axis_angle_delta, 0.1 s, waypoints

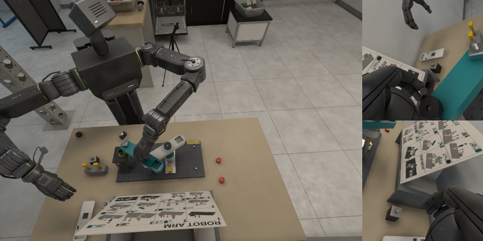R 444 -384 214, -1 0 -100, 88 47 -1, 73, tips 13 -4 104, 17 82 105, 3 82 105, -11 83 102, -24 83 88. L 496 -57 219, 0 0 -100, -23 97 0, 38, tips 16 -15 105, 20 -66 105, 4 -65 105, -9 -36 47, -18 -35 43. Base. Camera 854 -67 899, -51 29 -81, 54 84 -3

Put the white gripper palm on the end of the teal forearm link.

right position: 4.9 -0.2 -9.9; rotation: 0.01 -0.01 1.00 17.1; gripper: 7.3; index: 0.0 0.0 0.0; middle: 0.0 0.0 0.0; ring: 0.0 0.0 0.0; little: 0.0 0.0 0.0
left position: -1.3 7.7 3.3; rotation: 0.01 -0.01 1.00 9.9; gripper: 5.0; thumb: -0.3 0.7 0.0; index: 0.0 -0.5 0.0; middle: 0.1 -0.6 0.0; ring: 0.0 0.1 0.5; little: 0.0 0.1 0.4
base: 0.0 0.0 0.0
